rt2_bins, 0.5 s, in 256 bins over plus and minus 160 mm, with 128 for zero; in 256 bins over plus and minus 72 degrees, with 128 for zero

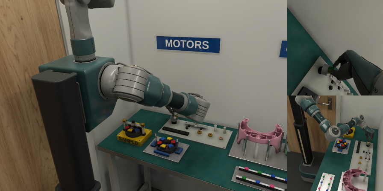R 613 -97 78, 9 -35 -93, 100 1 9, 0, tips 15 36 125, 16 58 125, 7 45 63, -10 43 56, -22 42 51. Base. Camera -541 -541 737, 80 44 -41, 46 -89 -7

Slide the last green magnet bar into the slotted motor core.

0 127 121 128 128 128 128 255 128 128 128 128 128 128 128 128 128 128 128 128 128 128 128 128 128 128
